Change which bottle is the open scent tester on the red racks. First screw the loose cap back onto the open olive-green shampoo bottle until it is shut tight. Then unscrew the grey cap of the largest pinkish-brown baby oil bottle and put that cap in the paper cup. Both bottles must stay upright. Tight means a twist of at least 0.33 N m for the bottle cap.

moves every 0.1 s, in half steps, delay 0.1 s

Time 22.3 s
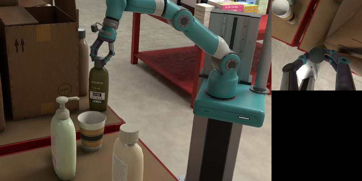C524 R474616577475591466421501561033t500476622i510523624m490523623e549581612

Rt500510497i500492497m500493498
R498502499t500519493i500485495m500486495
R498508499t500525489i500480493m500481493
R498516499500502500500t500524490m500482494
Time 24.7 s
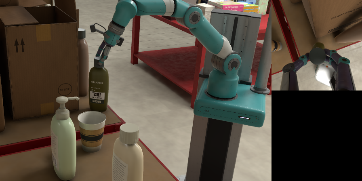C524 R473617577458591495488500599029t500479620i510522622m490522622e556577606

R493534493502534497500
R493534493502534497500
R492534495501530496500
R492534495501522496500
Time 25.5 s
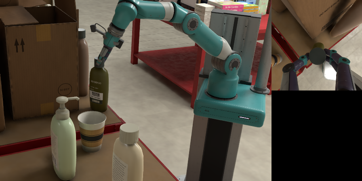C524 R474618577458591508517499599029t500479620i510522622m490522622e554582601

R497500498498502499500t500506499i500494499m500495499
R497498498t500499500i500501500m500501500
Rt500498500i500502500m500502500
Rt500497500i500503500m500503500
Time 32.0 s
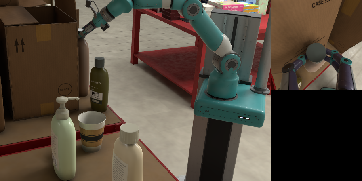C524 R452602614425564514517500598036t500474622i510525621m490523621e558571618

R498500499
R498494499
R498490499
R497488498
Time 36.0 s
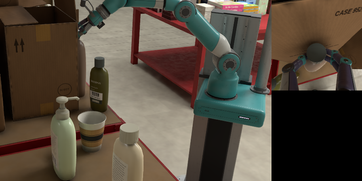C524 R446602611426564480474500597036t500474622i510525622m490524621e553575624

R489526495499474497500
R492526495499474497500
R492526495498478496500
R490526493499482494500
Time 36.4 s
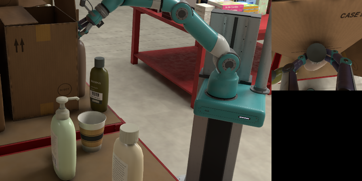C524 R446602611430564469459499591036t500474622i510525622m490524621e551578627

R490526493499488494500
hold
hold
R496518495499498497500
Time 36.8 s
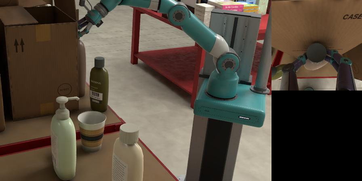C524 R446602611432564465454500589036t500474622i510525622m490524621e548580629

R499510497
R502502497
R504494498498500499500
R504490498
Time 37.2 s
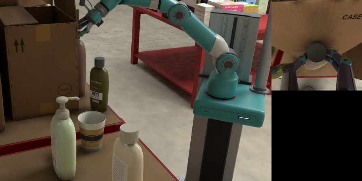C524 R447602611432565465454500589036t500474622i510525622m490524622e549580629

R506488499499506502500
R511488502499516502500
R518490505500524500500
R520492506500532500500
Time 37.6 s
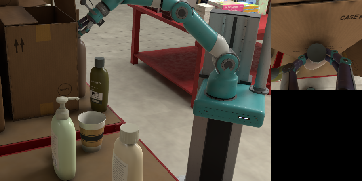C524 R448601611430565470461500592036t500474622i510526623m490524622e552577628

R520494506500538500500
R520494506500538500500
R518494505500538500500
R517496504500538500500
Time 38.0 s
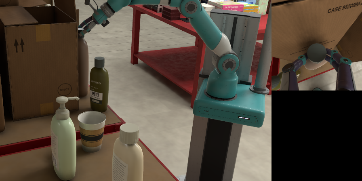C524 R451601613425565489486500599036t500475622i510526623m490524622e559570624

R514498504500534500500
R511498502502528501500
R506498502502522501500
R504502501500514500500
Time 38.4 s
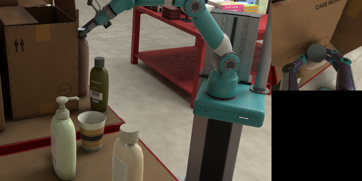C524 R453601614424565506508500600036t500475622i510526623m490524622e561568621

R504506501
R503510499
R500514500
hold
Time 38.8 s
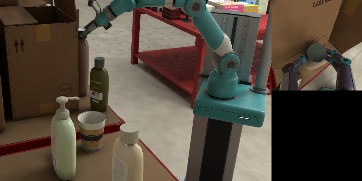C524 R454602614424564509512500599036t500475622i510526623m490524622e561568619

hold
R497518501
R497522501499498497500
R497524501499488494500
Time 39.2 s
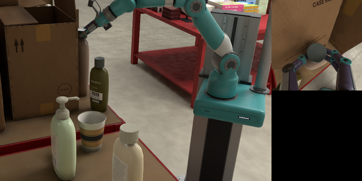C524 R453602614423564509512500599036t500475622i510525623m490524622e561568619

R498524503499476494500
R497524505499462494500
R497524505499450494500
R496524507498444496500
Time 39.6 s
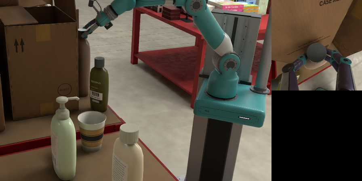C524 R454602614424564494492500600036t500474622i510525622m490524622e562568622

R493522507499444497500
R490520508499442497500
R491520506499444497500
R491518503497452498500
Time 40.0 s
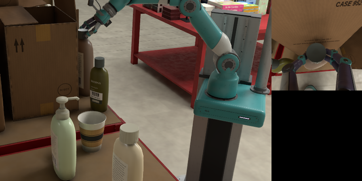C524 R454602615432565466454500589036t500474622i510525622m490523621e559570629

R492518502498462499500
R493518500499478497500
hold
hold
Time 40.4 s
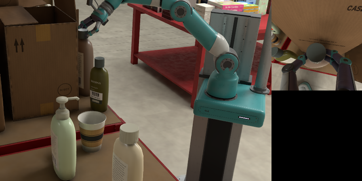C524 R454602615441565452437500577036t500474622i510525622m490523622e552577634

hold
R496510499
R496502499498498499500
R497496498498500499500
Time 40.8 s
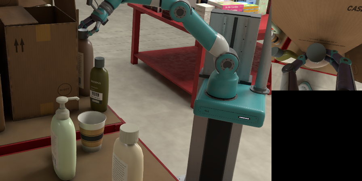C524 R454602615441565452437500577036t500474622i510525622m490523622e551578634

R500490500500502500500
R501488498500510500500
R504486498499520502500
R507488497499528502500
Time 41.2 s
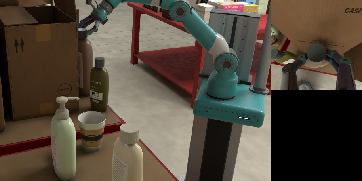C524 R453601615439565455440500580036t500474622i510525623m490524622e552577634

R507492497499534502500
R504494498500538500500
R504494498500538500500
R504496498500534500500
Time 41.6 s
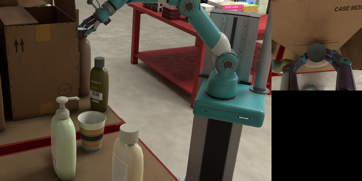C524 R454601615430565471462501593036t500474622i510525623m490524622e559570629

R504500498500526500500
R504502498502516501500
R503504499502508501500
R503502499
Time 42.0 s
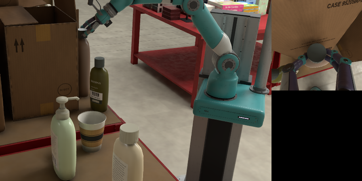C524 R454601614426565483477500597036t500474622i510525623m490524622e562568626

hold
hold
hold
Rt500513497i500490498m500490498
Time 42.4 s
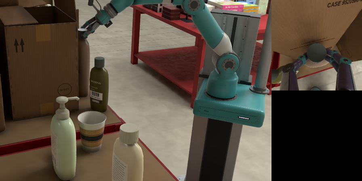C524 R454602614426565483478500598036t500474622i510525623m490524622e562568626

R502500501t500501500i500499500m500499500
Rt500499500i500501500m500501500
Rt500498500i500503500m500503500
Rt500497500i500504500m500504500
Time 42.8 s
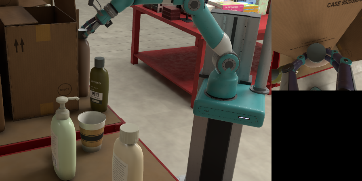C524 R454602614426565483478500598040t500472623i510527623m490525623e562568626

Rt500493499i500507500m500507500
Rt500493499i500505500
Rt500496499m500505500
Rt500499500
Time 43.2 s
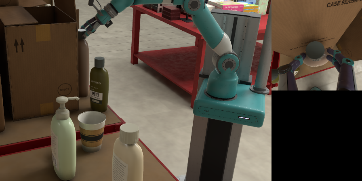C524 R454602615426565483478500598053t500465622i510532623m490531623e562568626

Ri500501500
hold
hold
R500500500499510502500
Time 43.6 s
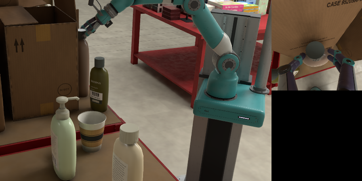C524 R454602615426565483478500598054t500465622i510533623m490533623e562568626

R501500498499526502500
R502500494501546503500
R501500491501562506500
R498498492502572508500m500500501
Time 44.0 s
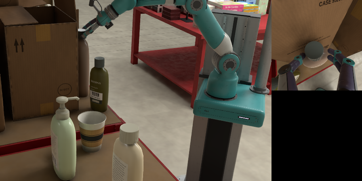C524 R454602614423564501501500600054t500465622i510533623m490533623e563567623

R496496492503578509500
R494496494503576509500
R496496495504564508500
R499500497504546505500t500501500
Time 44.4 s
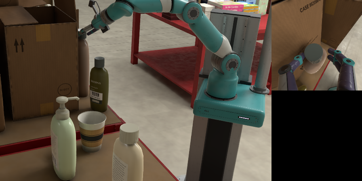C524 R454601614430559540550501586054t500465622i510533623m490533623e557573612

R501502498502524501500
hold
hold
hold
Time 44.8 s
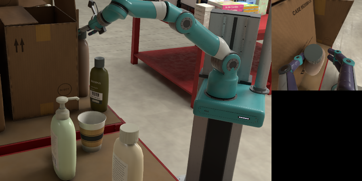C524 R454601613436558551563500578054t500465622i510533623m490533623e550582607

hold
R493500496500498500500
R488500490500496500500
R489500491500496500500
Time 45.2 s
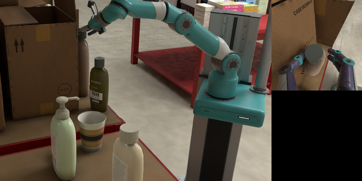C524 R453601613436558550562500578054t500465622i510533623m490533623e550583606

hold
hold
hold
R500500500500502500500t500504500i500496500m500496500
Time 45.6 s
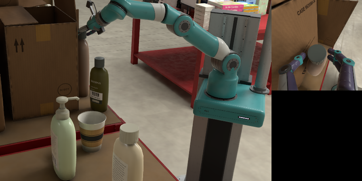C524 R452601612435558550561500579054t500465622i510533623m490533623e549585606

R502500501500504500500t500505500i500495500m500495500
Rt500505500i500495500m500495500
Rt500505500i500495500m500495500
Rt500505500i500495500m500495500
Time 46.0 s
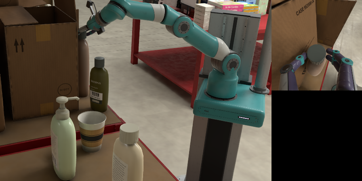C524 R452601612436558551562500578045t500470622i510529623m490529624e548586605

Rt500505500i500495500m500494500
Rt500499500i500499500m500498500
Rt500509498i500493499m500493498
Rt500519494i500486497m500486496
R500502500t500526490i500481494m500480494
R497510501i500481494
R494518501501500498500t500525491i500480494m500480494
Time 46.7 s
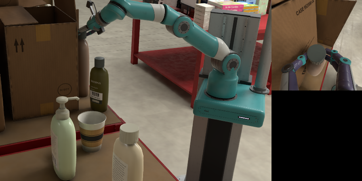C524 R452601612436558551562500578037t500474622i510525623m490525623e548586606

R494522501
R493526500499500497500
R493526500499492497500
R492526502498480496500
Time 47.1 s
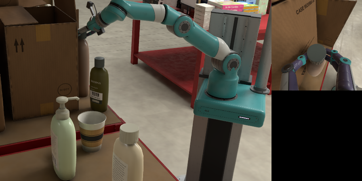C524 R452602612436557551562500578036t500474621i510525623m490525623e548586606

R493526503498466496500
R495526504498458496500
R495526504498454496500
R495524504499454494500
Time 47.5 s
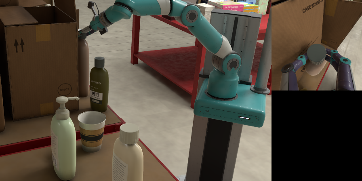C524 R452602613426557536544500590036t500474621i510525623m490525623e556575611

R495524504499462494500
R493524503498470496500
R493524503498482496500
R493524500
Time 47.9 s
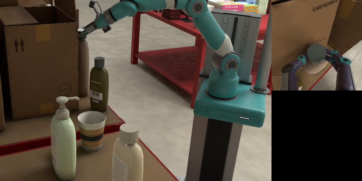C524 R453602613419557515518500598036t500474621i510525623m490525622e562568618

hold
hold
R493526500501490496500
R494526501501476496500
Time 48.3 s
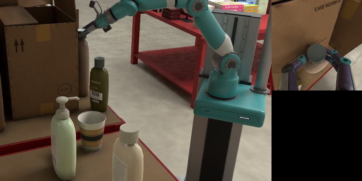C524 R453602613419557512515500599036t500474621i510525623m490525622e562568618

R493524503499464494500
R494524506499456494500
R494524506499450497500
R492524504499448497500
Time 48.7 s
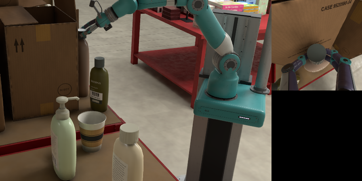C524 R453602613419558494492500600036t500474621i510525623m490525622e564567623

R491524503498448496500
R491522503498448496500
R491522503499448497500
R492520502499448497500
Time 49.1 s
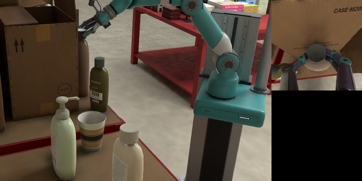C524 R453601614426558465458500591036t500474621i510525623m490525622e560570629

R492520502499456497500
R493520500499466497500
R494520498
R494520498499492497500
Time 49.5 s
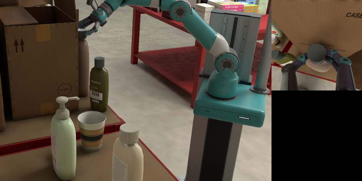C524 R452601614440558445433500574036t500474621i510525623m490525622e551579635

hold
hold
R497510498t500519494i500485496m500485496
R501500498501500498500t500507498i500495499m500495499
